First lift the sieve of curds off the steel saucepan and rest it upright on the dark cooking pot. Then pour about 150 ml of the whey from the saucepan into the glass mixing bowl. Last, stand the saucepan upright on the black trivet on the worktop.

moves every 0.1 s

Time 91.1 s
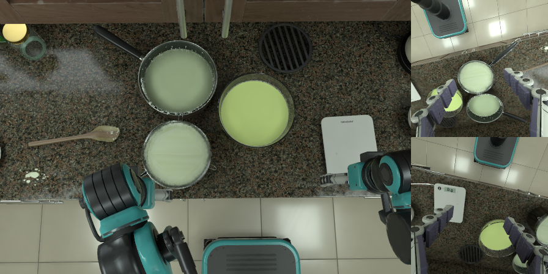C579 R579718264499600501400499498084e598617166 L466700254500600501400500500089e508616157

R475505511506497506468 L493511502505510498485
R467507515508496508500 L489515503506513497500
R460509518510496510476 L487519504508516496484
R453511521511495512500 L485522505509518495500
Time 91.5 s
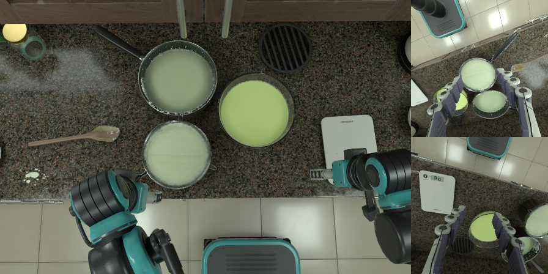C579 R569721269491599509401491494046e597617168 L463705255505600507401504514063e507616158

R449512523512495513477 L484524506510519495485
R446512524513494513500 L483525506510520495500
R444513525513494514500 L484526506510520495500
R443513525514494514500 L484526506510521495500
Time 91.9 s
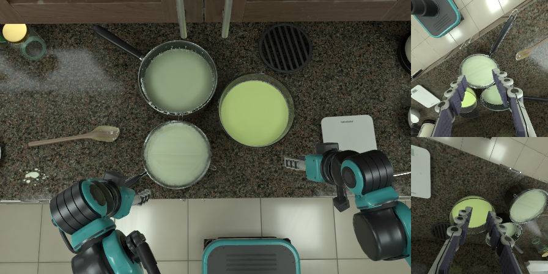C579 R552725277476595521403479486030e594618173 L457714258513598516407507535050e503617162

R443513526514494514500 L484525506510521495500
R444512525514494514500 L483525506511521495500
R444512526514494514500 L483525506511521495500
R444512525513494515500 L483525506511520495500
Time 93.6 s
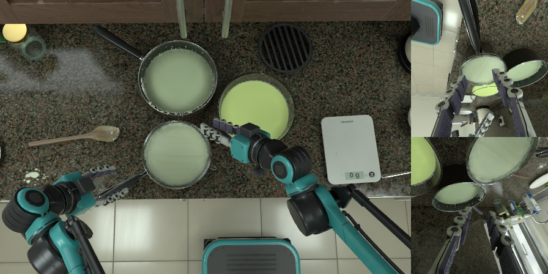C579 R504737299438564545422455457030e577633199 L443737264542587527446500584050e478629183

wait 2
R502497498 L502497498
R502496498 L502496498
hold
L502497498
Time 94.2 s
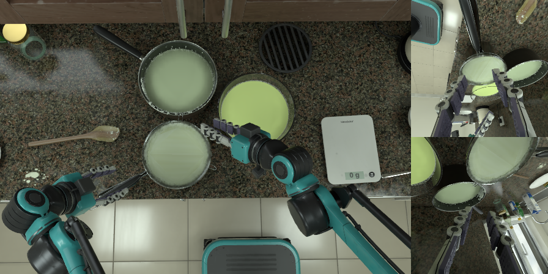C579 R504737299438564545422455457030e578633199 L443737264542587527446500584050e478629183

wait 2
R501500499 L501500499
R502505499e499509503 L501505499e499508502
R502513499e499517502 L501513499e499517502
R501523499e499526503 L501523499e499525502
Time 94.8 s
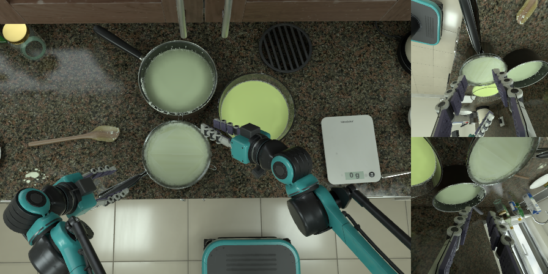C579 R504739299438564545422455457030e578635199 L443738264542587527446500584050e478630183

R501531499e498532505 L501530499e497530504
R501532499e498533505 L501532499e497531504
R501530499e498532504 L501530499e498531503
R501527499e499530502 L502527499e499530502
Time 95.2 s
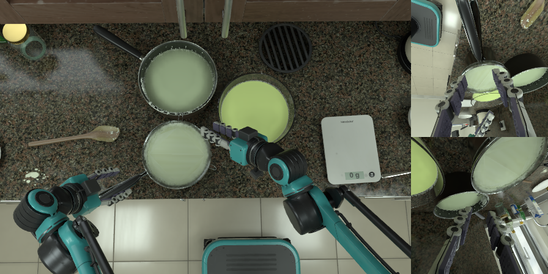C579 R504749299438564545422455457030e577644200 L443748264542587527446500584050e478639183

R502526498e499530502 L502526498e499529501
R502525498e500530501 L502525499e500529501
R501526499e500530502 L501526499e499530501
R501524499e500529501 L501524499e500529501
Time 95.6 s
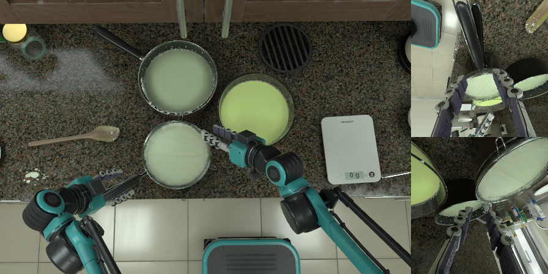C579 R504757299438564545422455457030e577653200 L443757264542587527446500584050e478648183

R501519499e501526499 L501518499e501526499
L501510499
hold
hold
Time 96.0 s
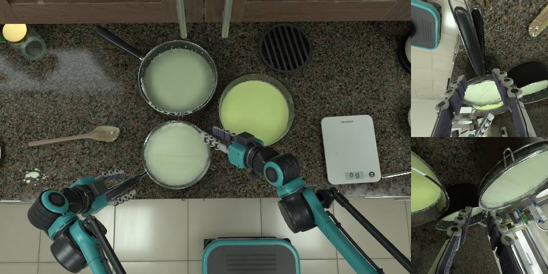C579 R504762299438564545422455457030e578659198 L443762264542587527446500584050e478654183

hold
hold
R499503499 L501504499
R498508498 L501508498
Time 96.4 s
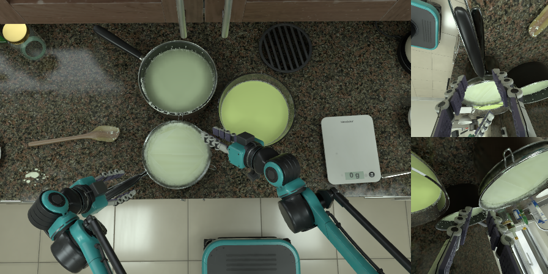C579 R504763299438564545422455457030e578659199 L443762264542587527446500584050e478654183

R496514497500499500500 L501515498500499500500
R495518496 L501520498
R495519496 L501520499
R496516496 L501517499
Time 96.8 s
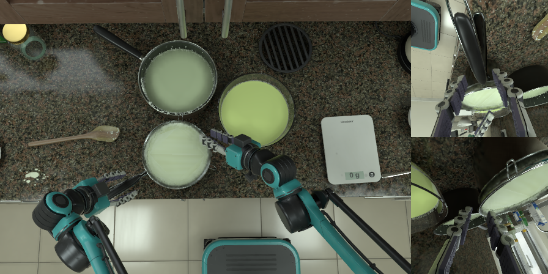C579 R503768298438564545422455457030e576662202 L443768264542586527446500584050e476657185

R498510497 L501510498
L501505498
hold
R501499498500500500470 L501499499500500500460
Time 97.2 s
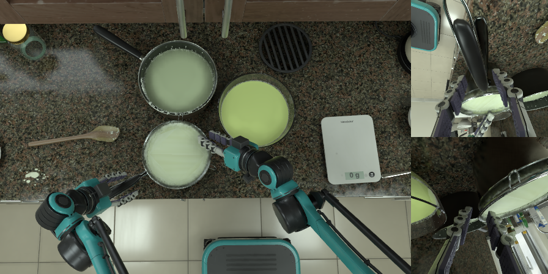C579 R502771298438564545422455457030e574663203 L443771263542586527445500584050e475658186

L501498499500500500460
L501498499500500500460
L501498499500500501465
hold
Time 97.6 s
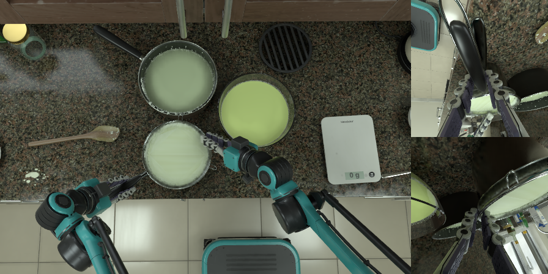C579 R502771298438564545422455457009e574663203 L443771263542586527445500584023e475658186

hold
hold
hold
R502493499 L501493499
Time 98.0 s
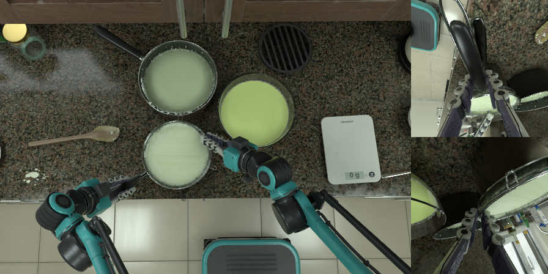C579 R502771298438565545422455458009e574663203 L443771263542587527445500584023e475658186

R502487499 L501487499
R502478499 L501478499
R502468499 L502469498
R502460498 L502460497
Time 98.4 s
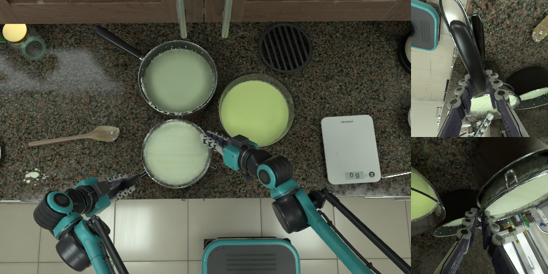C579 R502767298439565545421455458009e575661200 L443767264542587527445500584023e477656184

R502452499 L501453499
R502451509 L500452509
R502454521 L500456522
R502467537 L500469538
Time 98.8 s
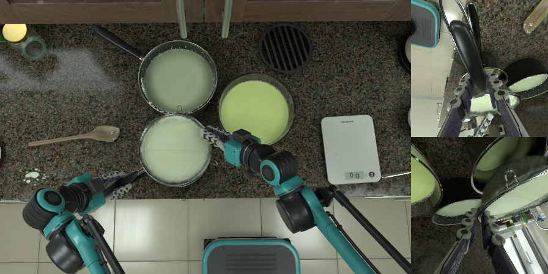C579 R502753300439565545421455458009e579656194 L443753266542587527445500584023e482652180

R501480549 L499482551500501500500
R501490557501499502500 L498491558
R501495560 L498495561501501500500
R501496560 L499496561501501500500
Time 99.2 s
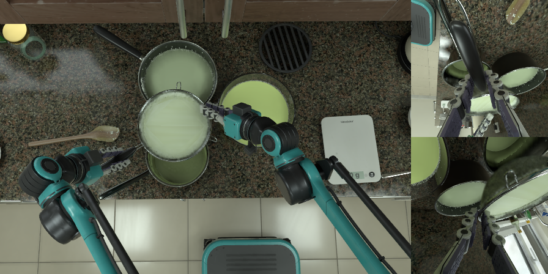C579 R501749317439565545421454458009e578661202 L442750283542587527446501584023e479657189

R502495559502499501500 L500496560
R502495559 L500496561501501500500
R502496560502500500500 L500497561
R501497560 L499497561
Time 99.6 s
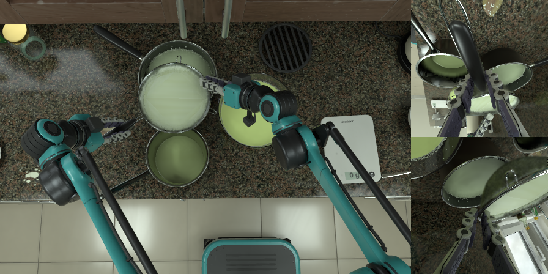C579 R501749336439565545421455459009e576672213 L442749302542587527446500584023e475667200

R501499559 L500499559501501500500
R501505551 L500506552
R502514540 L501514541
R502521525 L501522526
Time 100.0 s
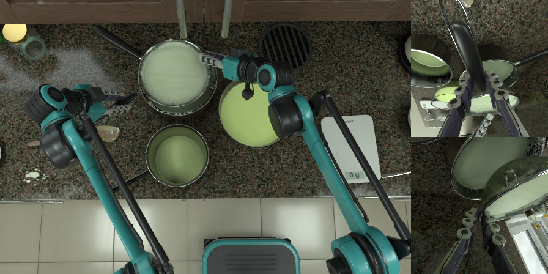C579 R501751353440565546421455459009e575688224 L441752320542587527446500584023e472681212

R502525512 L501525513500501500500
R502523503501499501500 L501523504
R502519499 L501518499
R502511498 L501510498
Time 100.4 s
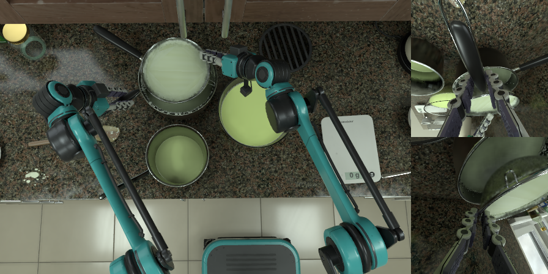C579 R501760357439565546421455459009e574695228 L441760324542586527447500585023e471688215

hold
L501499498
hold
hold
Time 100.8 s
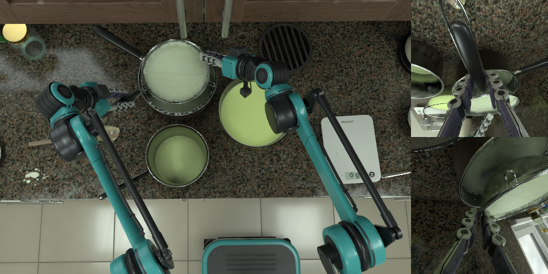C579 R501762357439565546421455459009e574697228 L441762324542587527447500585023e470688216

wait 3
L501495497
hold
hold
L501495497
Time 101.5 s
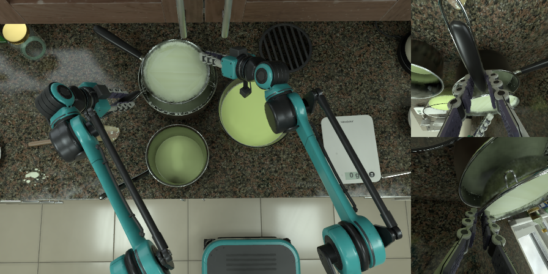C579 R501762357439565546421455459009e574697228 L441762324542587527446500584023e471688216

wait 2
R502500497 L500500497
R502505497 L500505497
R502512498 L500512497
R502517498 L500517498
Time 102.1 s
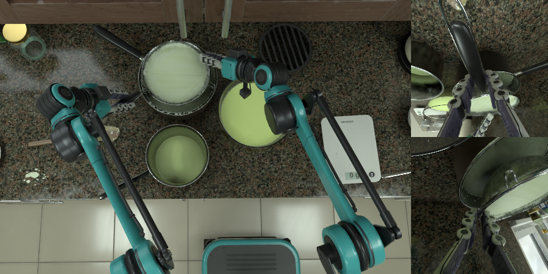C579 R501764357439565546421455459009e574697228 L441764324542587527446500584023e470688216

R502520498 L500520498
R502520498 L500519498
R502516498 L501516497
R502512498 L501511497
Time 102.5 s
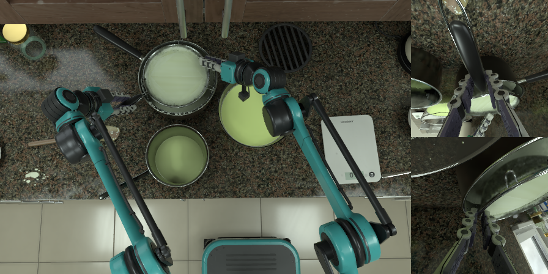C579 R500771357439565546421455459009e573701230 L441771324542587527446500584023e470691217

R502509498 L501508498
R502506498 L501506498
R502503498
hold
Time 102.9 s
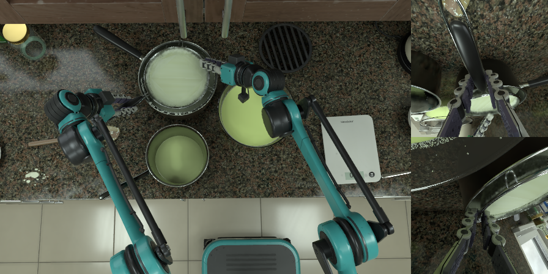C579 R501774357439565546421454460009e573703230 L441774323542587527446500584023e469693218

L500498498
hold
hold
R502496498500500500500
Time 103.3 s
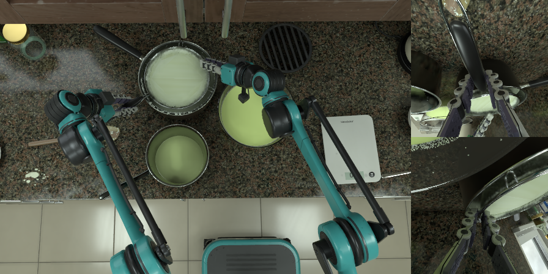C579 R501774357439564546421454459009e573703230 L442775323543586527446500584023e469693218

hold
hold
hold
R502496498500500500500
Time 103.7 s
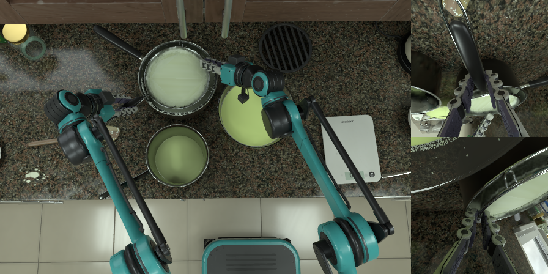C579 R501774357440565547420454461009e573702230 L441775324543586527447500585023e469693218

hold
hold
hold
R501498499501499500511 L500498498500501501516
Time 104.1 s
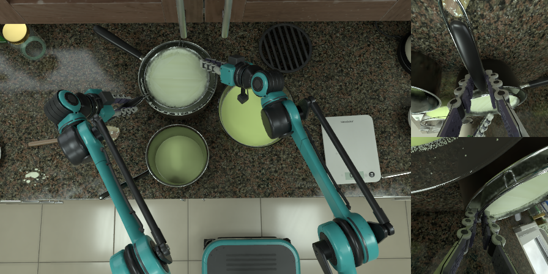C579 R501774357440565547420455461009e573702230 L441775324543586527447500585023e469693218

hold
hold
R501498498
hold
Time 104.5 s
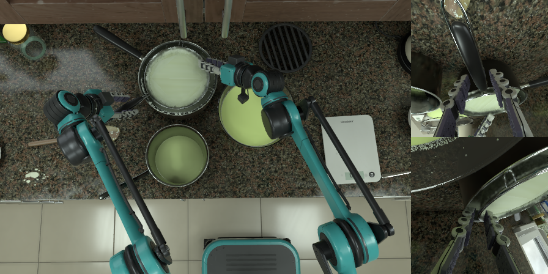C579 R501774357440565547420455460020e573702230 L441775323542587526447500585040e469693218

hold
hold
hold
R501498499
